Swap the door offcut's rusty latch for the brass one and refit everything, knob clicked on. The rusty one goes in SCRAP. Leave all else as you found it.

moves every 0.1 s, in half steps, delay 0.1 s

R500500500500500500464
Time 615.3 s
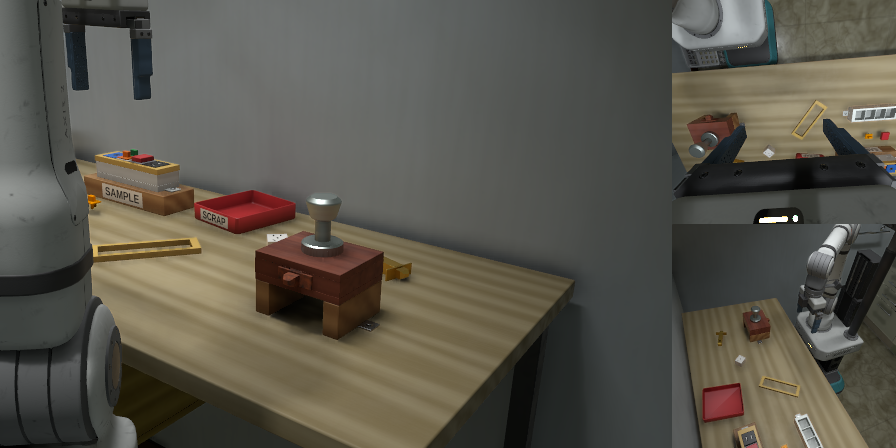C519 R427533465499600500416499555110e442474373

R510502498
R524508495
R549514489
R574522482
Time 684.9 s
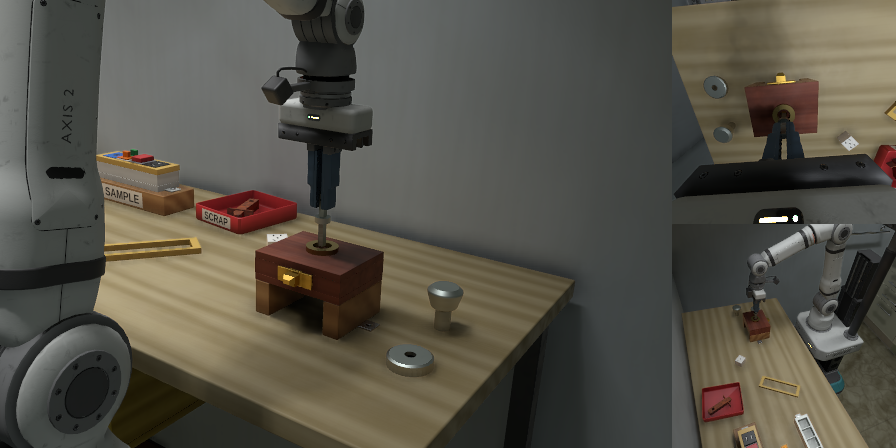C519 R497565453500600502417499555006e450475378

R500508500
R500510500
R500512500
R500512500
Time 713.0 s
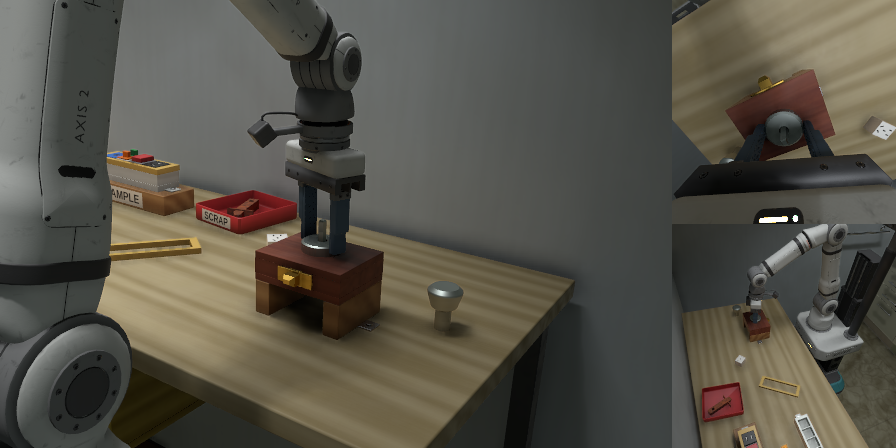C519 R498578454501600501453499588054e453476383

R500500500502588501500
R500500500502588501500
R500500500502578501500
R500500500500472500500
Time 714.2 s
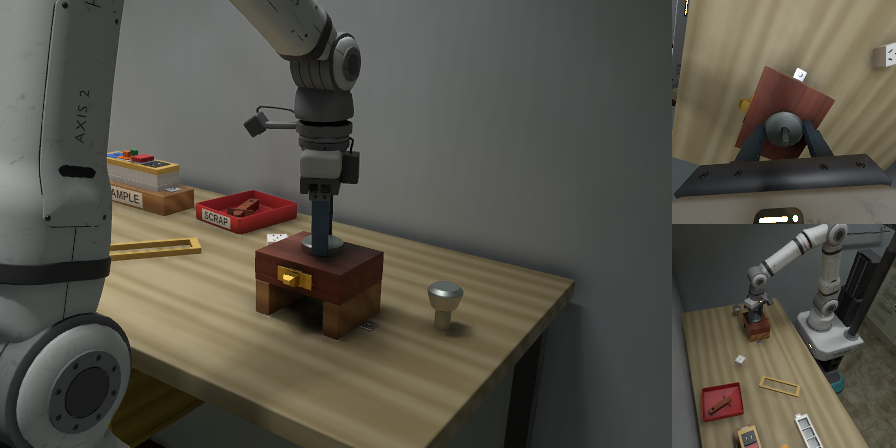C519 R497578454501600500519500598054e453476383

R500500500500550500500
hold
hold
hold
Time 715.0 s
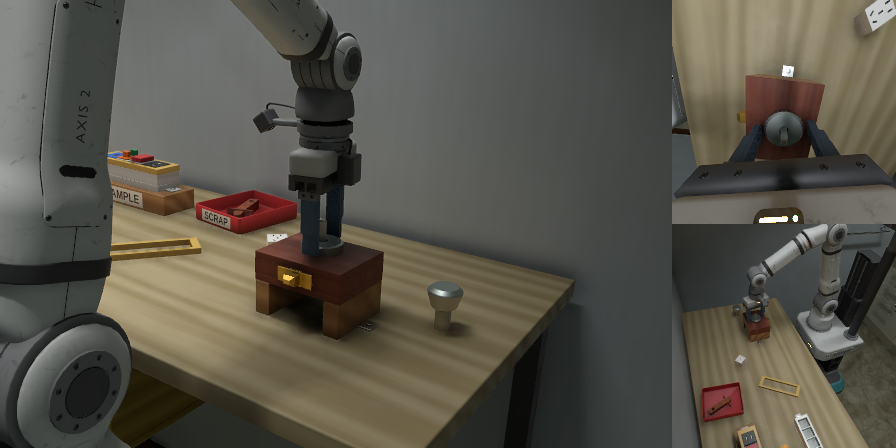C519 R497578454500600500539499592068e454476383

hold
hold
hold
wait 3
R500502500
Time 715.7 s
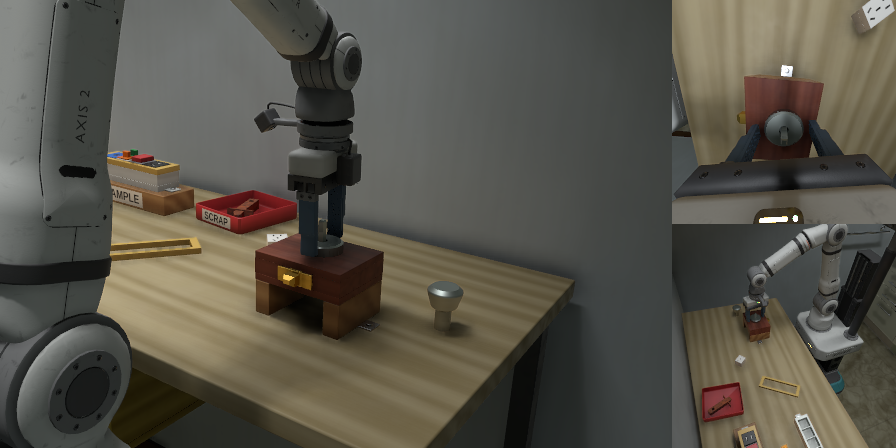C519 R498578454500600501541499591069e453476383

hold
hold
hold
R500486500
R500470500
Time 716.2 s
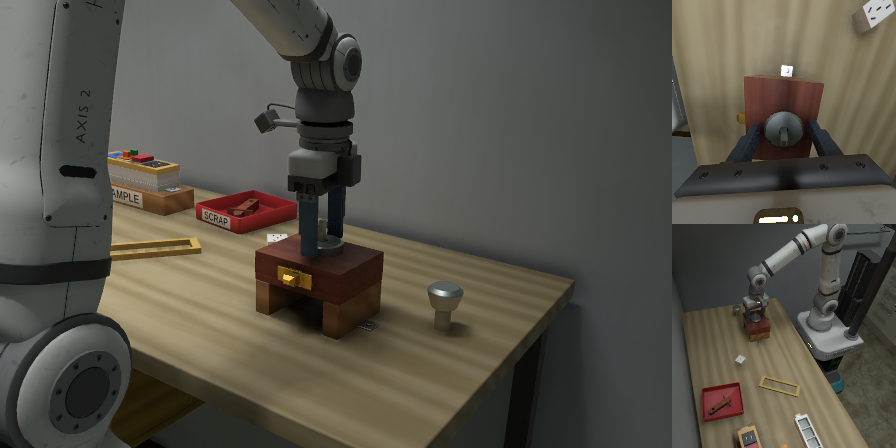C519 R498578454500600500541499591069e453476383

R500452500
R503442499500496500503
R513446495500484500500
R530462492498468499500
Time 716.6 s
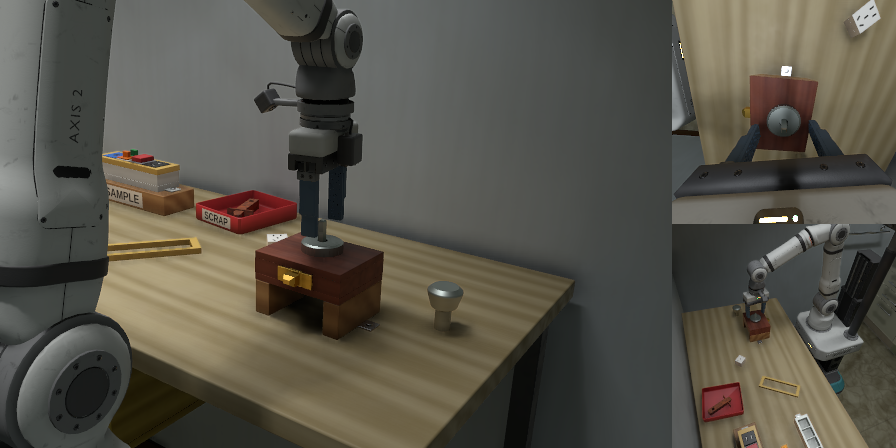C519 R498568454500600501539499592069e451475380

R559488485498448499500
R582512482497432501500
R598530478499424502500
R598540478500422500500
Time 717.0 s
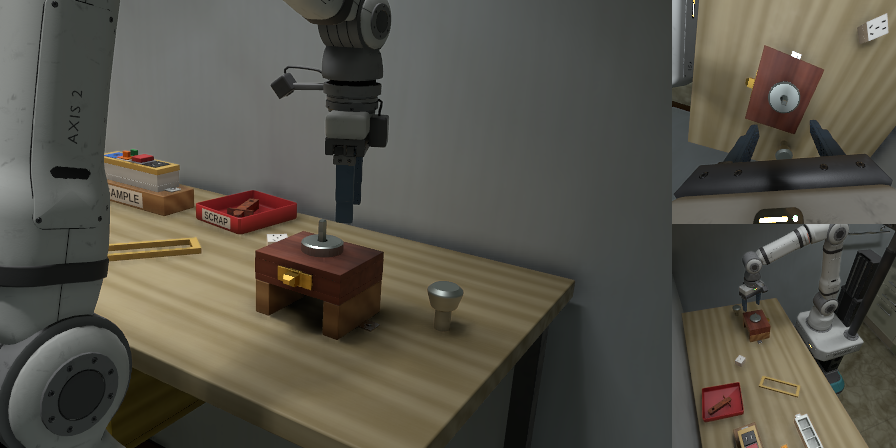C519 R508566451500600500509500600072e454476381

R598544478501420498500
R593544478498420499500
R582544482498420499500
R566540485498424499500
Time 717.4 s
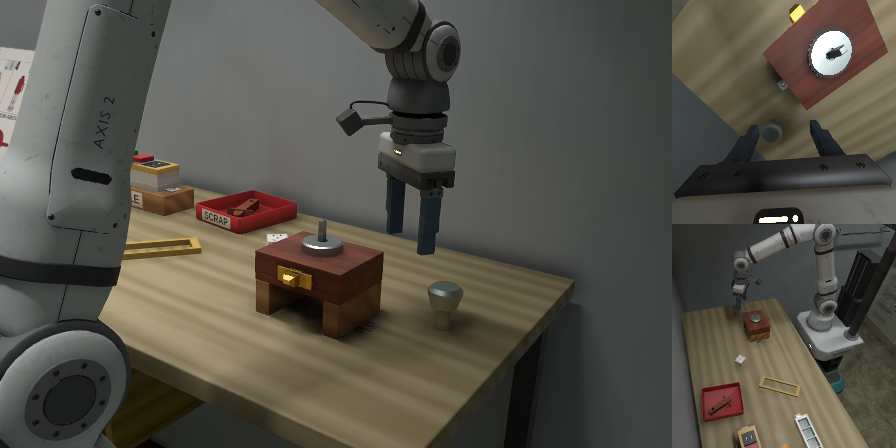C519 R530576446500600500450499586072e468480389

R542532490501434498500
R522524495501450498500
R508512497500472500500
R503504499
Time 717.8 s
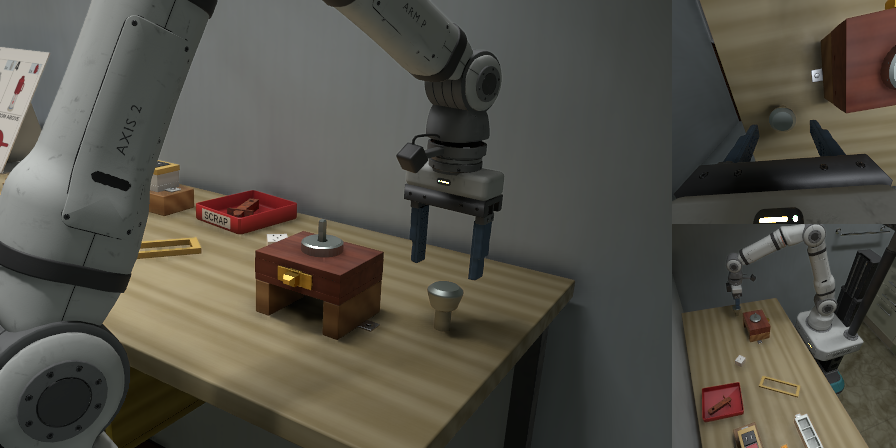C519 R537581444500600501421499561072e473482391

R500500500500498500500
hold
hold
hold
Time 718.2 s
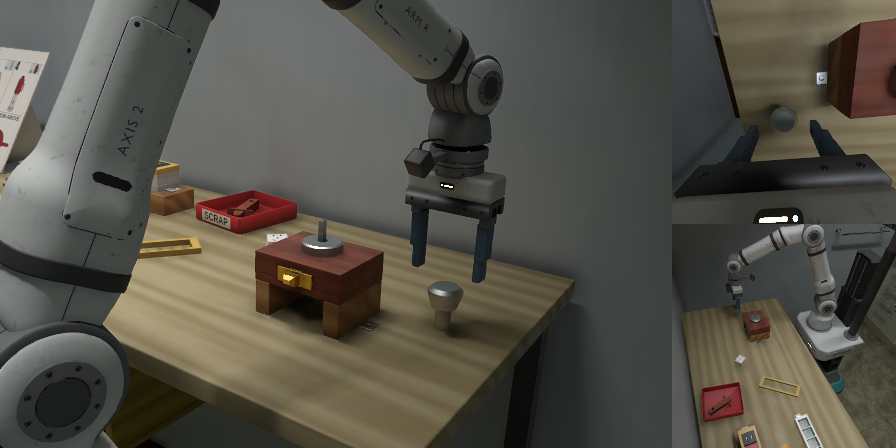C519 R538582444500600501418499557072e473482391

hold
R500512500
R500526500
R500542500
R500548500
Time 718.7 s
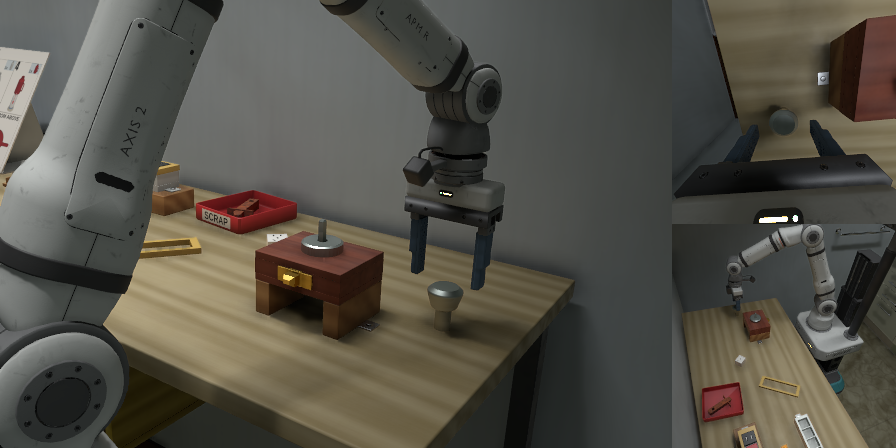C519 R538585444500600501418499557072e474482392

R500542500
R500530500
R500512500
R500504500
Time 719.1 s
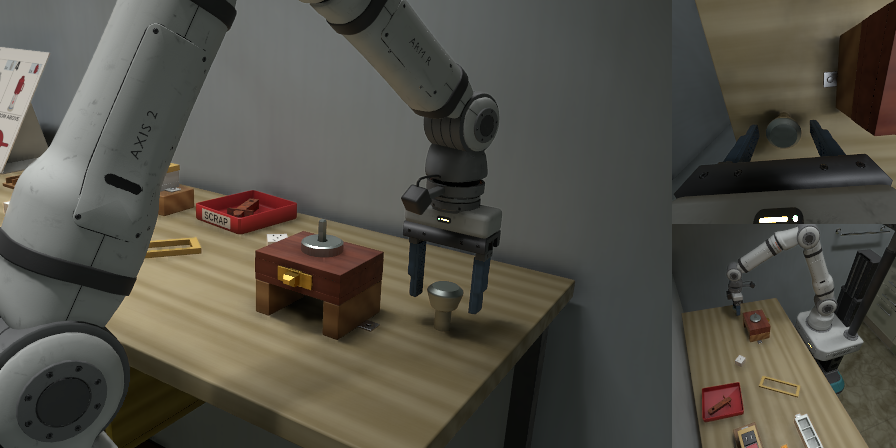C519 R538593444500600501418500557072e477484394

hold
R500500500500500500460
R500500500500500500460
R500500500500500500460
R500500500500500500463
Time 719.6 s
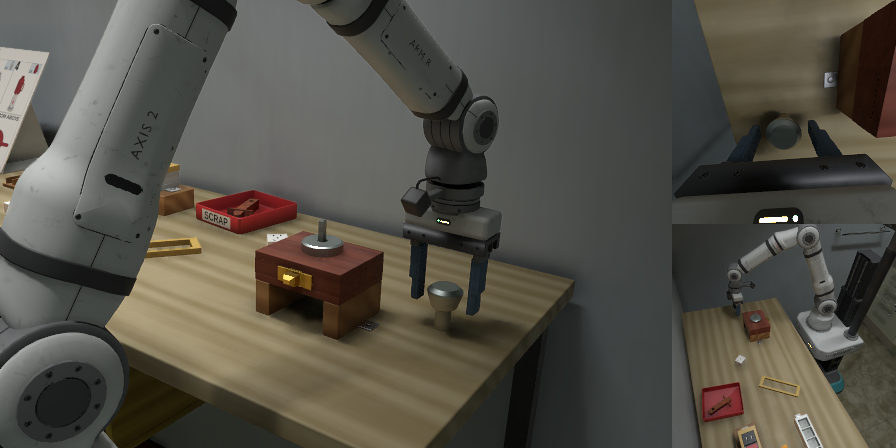C519 R538593444500600501418500557058e477484394

hold
hold
hold
hold
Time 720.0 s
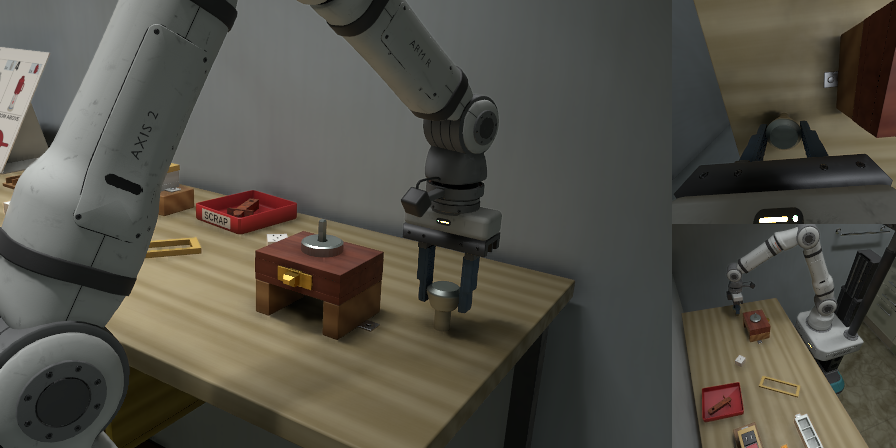C519 R538593444500600501418499557045e477484394

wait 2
R500484500
R498466499
R490438502
R479418504
R461408509
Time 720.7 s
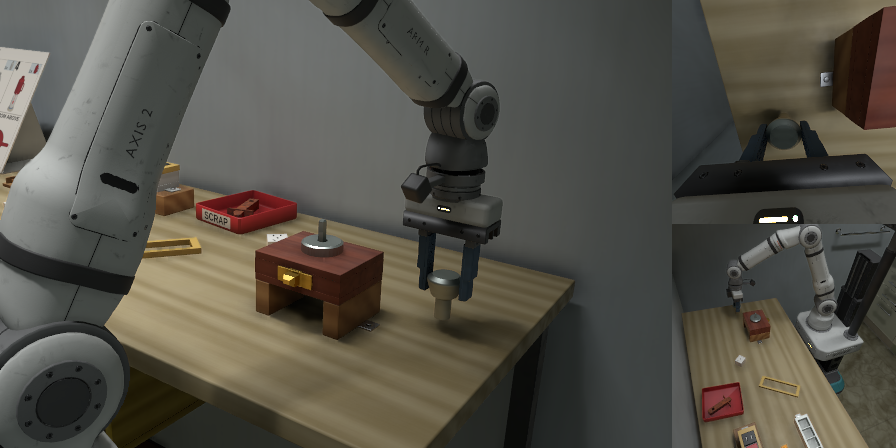C519 R537587445500600501418499557045e474483392

R444408512
R431416517
R422424518
R416434517
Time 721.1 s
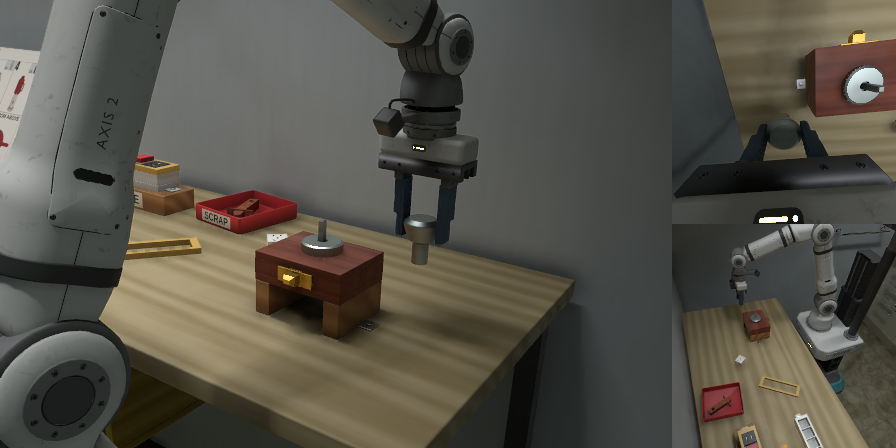C519 R527569447500600501418500557045e464478386

R410442519
R410450521
R412462520
R426486518
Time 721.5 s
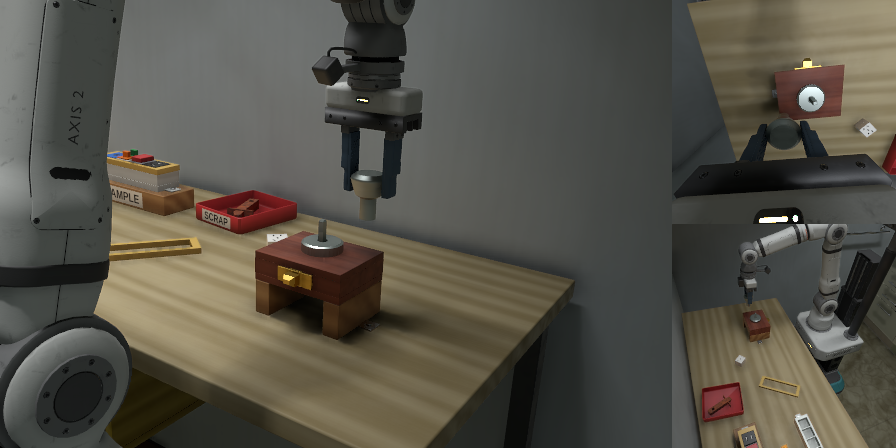C519 R510557451500600501418500557045e453476380

R446508513
R470524508
R488524503
hold
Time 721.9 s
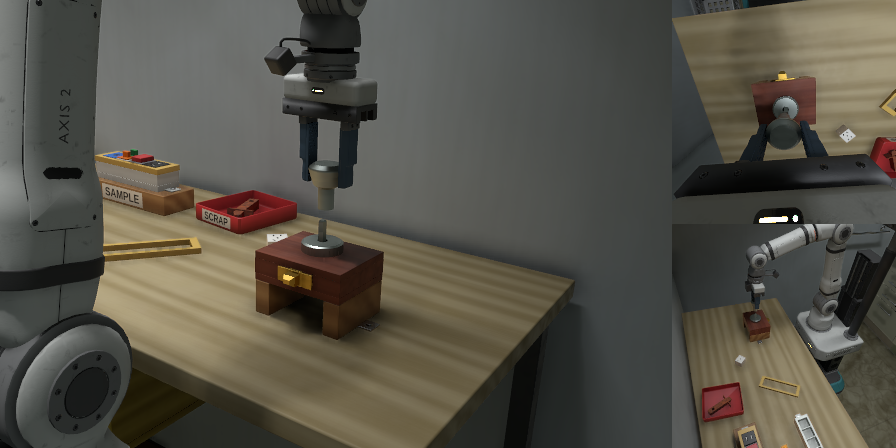C519 R498558454500600500418500557045e450475377

hold
R500500500
hold
hold
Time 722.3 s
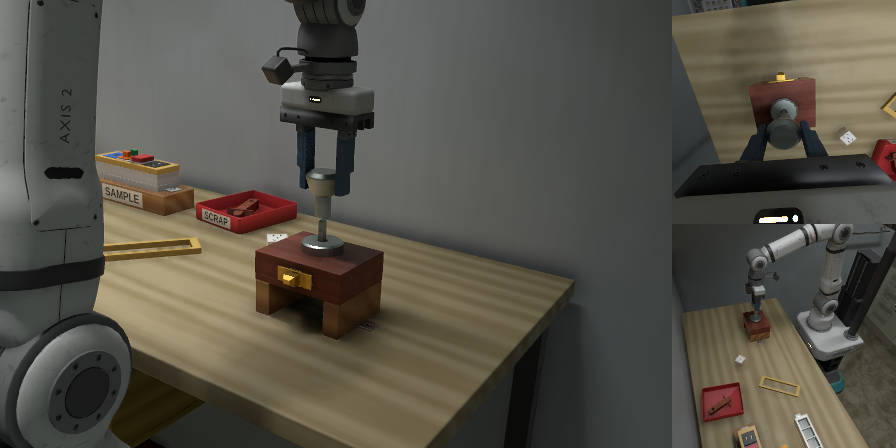C519 R497560454500600501418499557045e450475378

hold
R500500500
R502504501
R502510501
R500512500
R498512499
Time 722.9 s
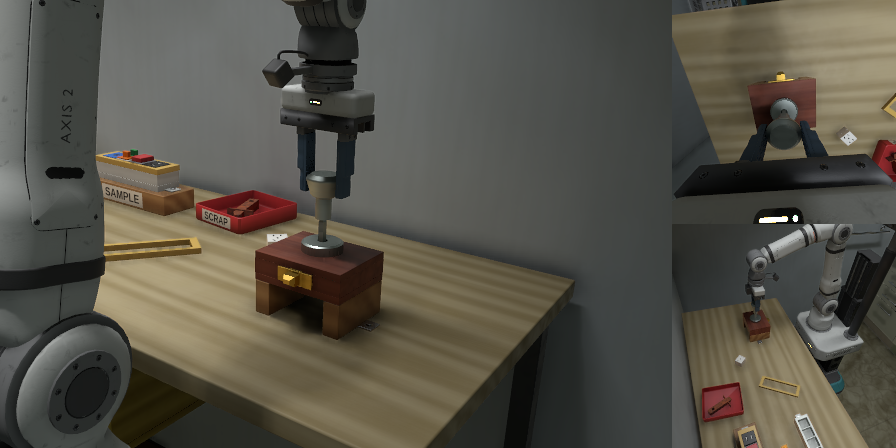C519 R498561454500600501418499557045e450475378

R498510499
R500510500
R500512500
R500512500
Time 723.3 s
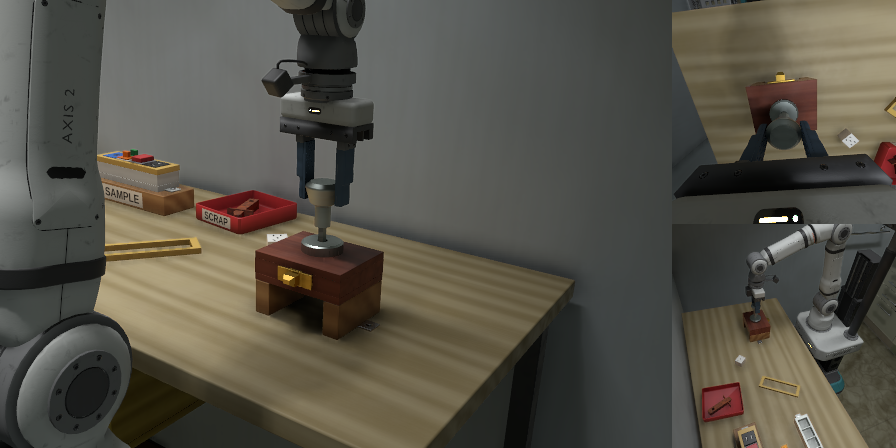C519 R498563454500600501418499557045e451475379

R500512500
R500510500
R501510498
R501510498
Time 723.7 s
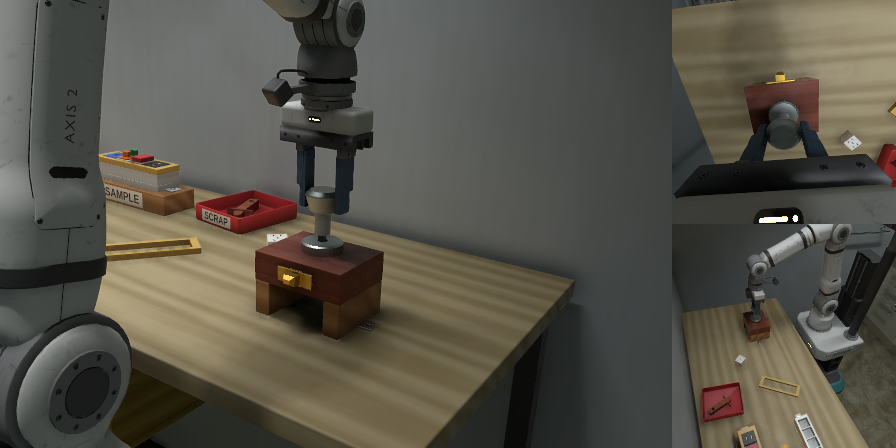C519 R498566454500600501418499557045e451475379

R500512500
R500510500
R500500500
hold
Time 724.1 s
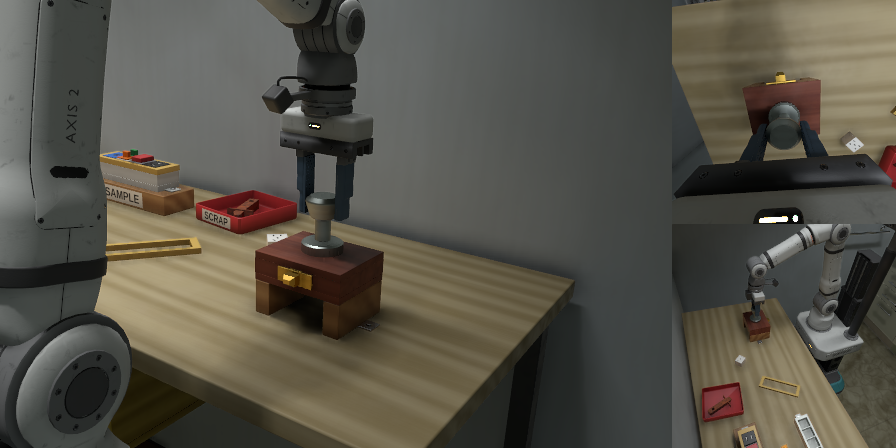C519 R498567454500600501418499557045e451475380

hold
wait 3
R500506500
R500514500
R500520500
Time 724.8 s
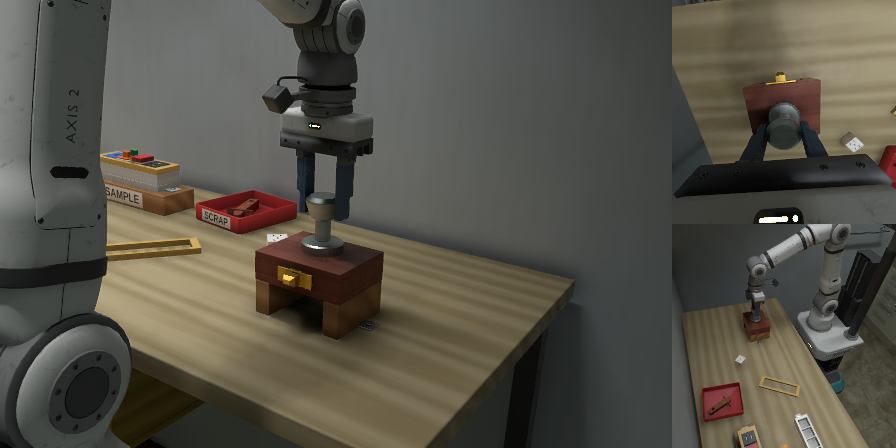C519 R498567454500600501418499557045e451475380

R500526500
R500530500
R500532500
hold
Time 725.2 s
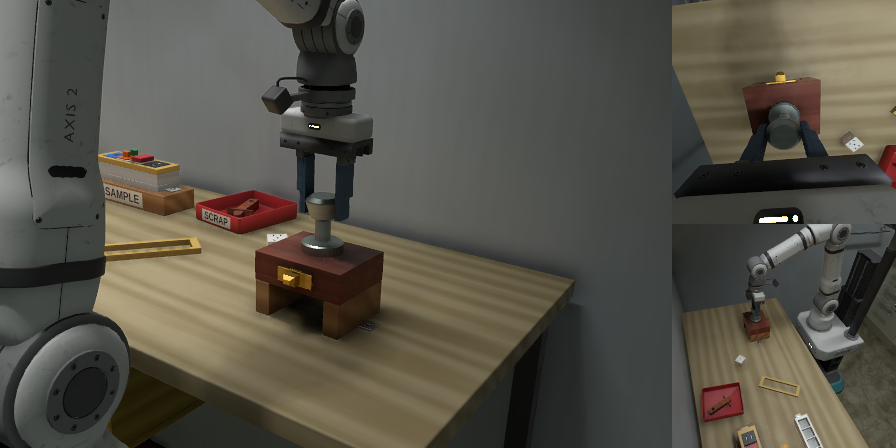C519 R498567454500600501418499557045e452475380

hold
R500522500
R500512500
R500506500
R500500500
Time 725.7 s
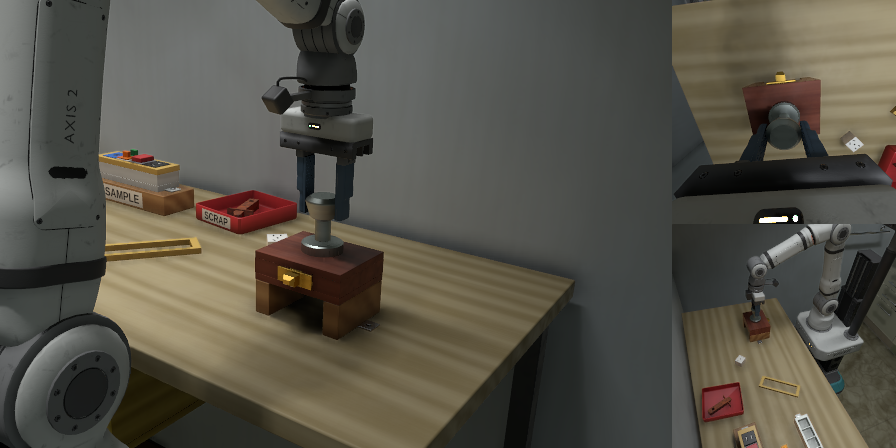C519 R498567454500600501418499557045e451475380

R500498500
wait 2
R500508500
R500518500
R500524500
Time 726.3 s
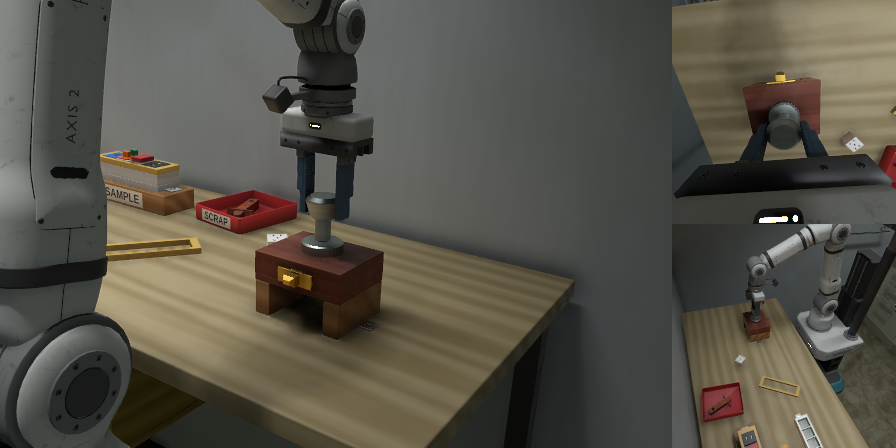C519 R498567454500600501418499557045e451475380

R500532500
R500536500
R500540500
hold
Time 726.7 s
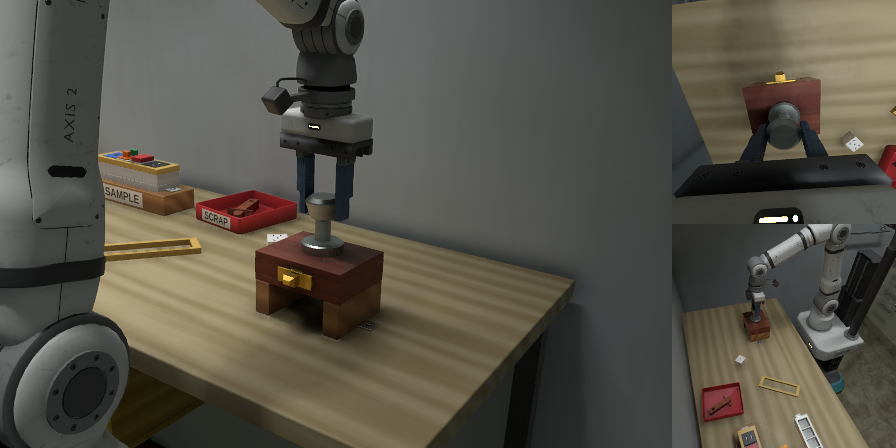C519 R498568454500600501418499557045e452475380

R500536500
R500526500
R500514500
R500506500
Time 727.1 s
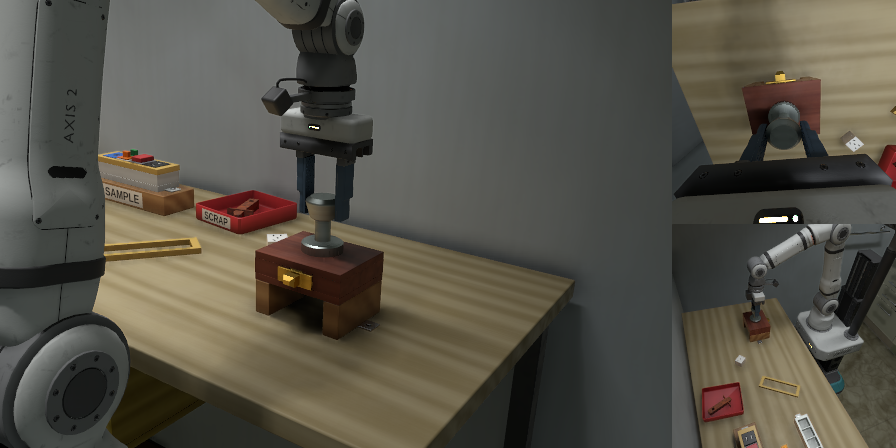C519 R498568454500600501418499557045e452475380

R498498499
R498496499
hold
hold
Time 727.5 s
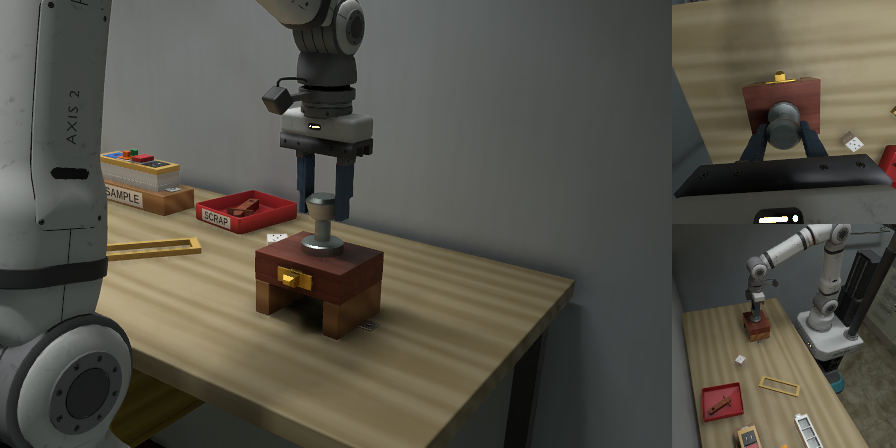C519 R498568454500600501418499557045e451476380

R501498498
hold
hold
hold
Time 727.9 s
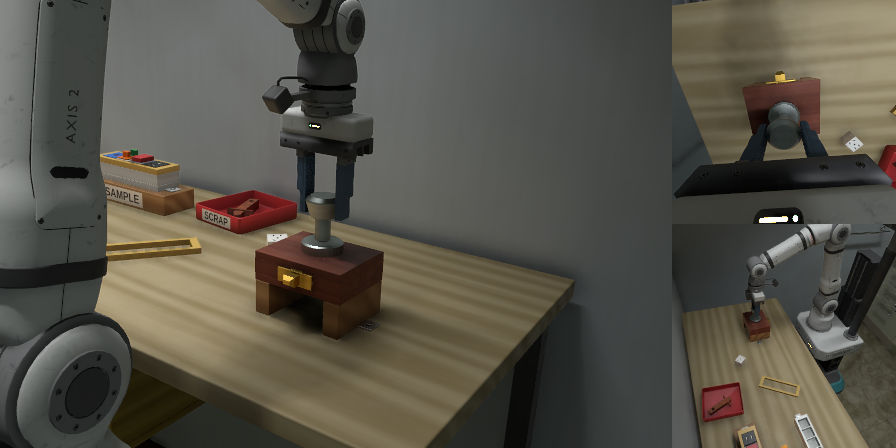C519 R498567454500600501418499557045e451475380

R498502499498500499525
hold
hold
hold
hold
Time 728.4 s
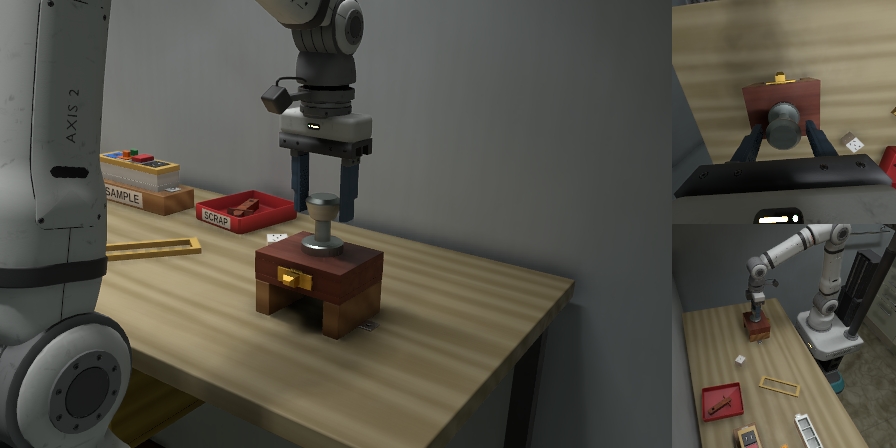C519 R497568454500600500418500557070e451475380

hold
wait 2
R501488498
R501472498
R496446494
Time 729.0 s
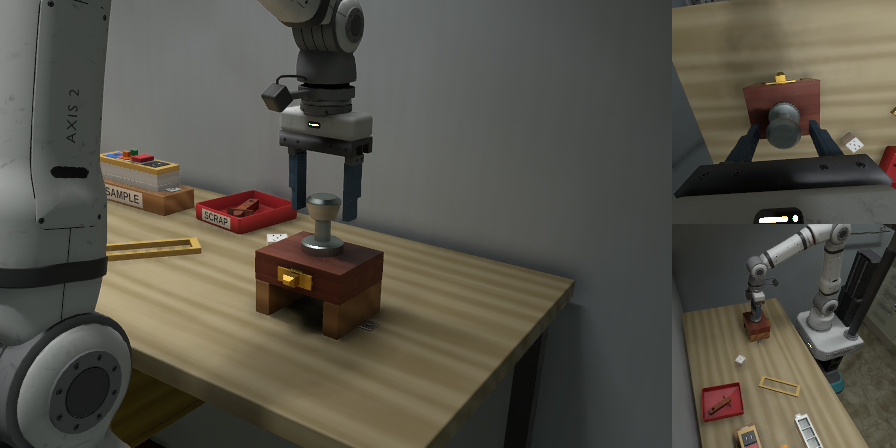C519 R498565454500600500418500557070e451475379

R490432487
R486432478
R482444472
R485462476
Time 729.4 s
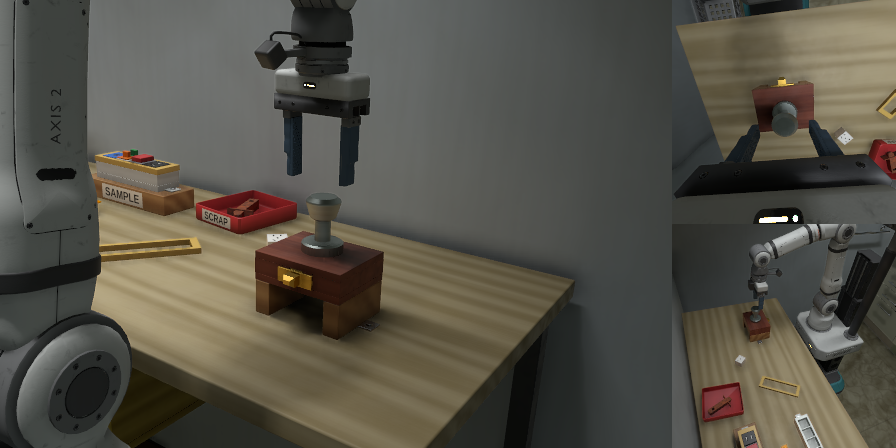C519 R495553450500600500418500557070e447474372

R487478481
hold
hold
R500500500
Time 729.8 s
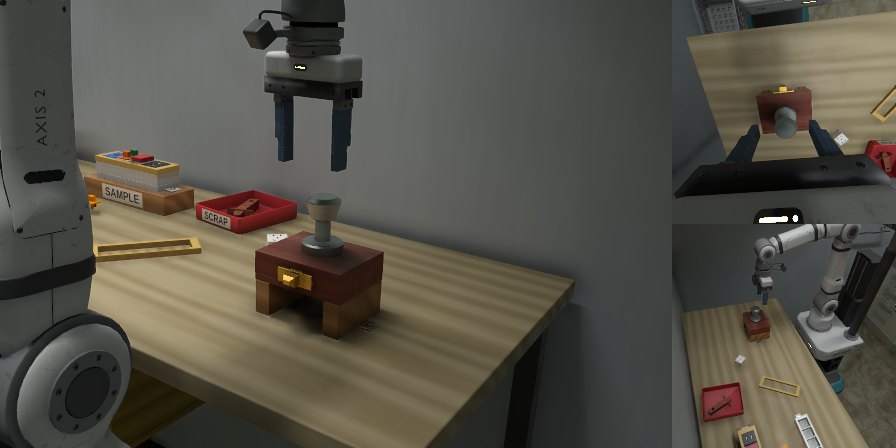C519 R493550448500600500418500557070e445474370

hold
hold
hold
hold
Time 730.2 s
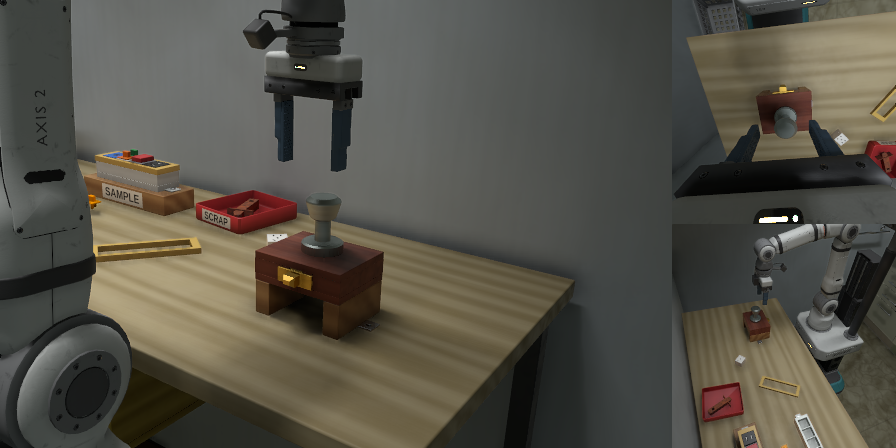C519 R493550447500600500418500557070e445474370

hold
hold
hold
hold
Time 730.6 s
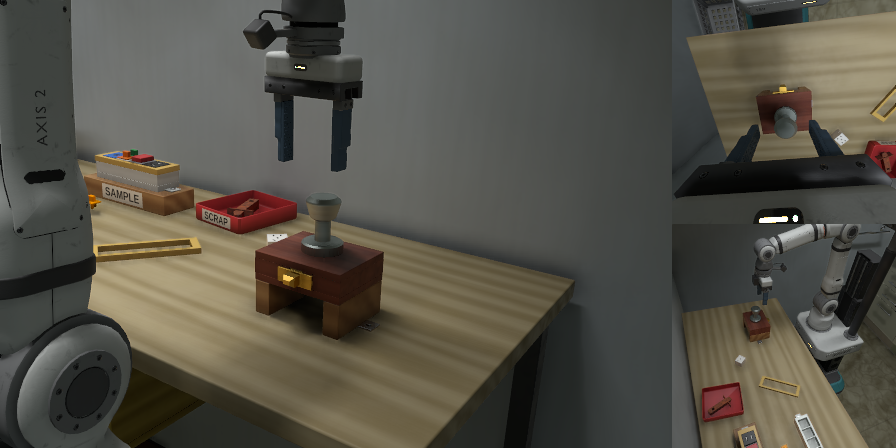C519 R493550447500600500418500557070e445474370

done
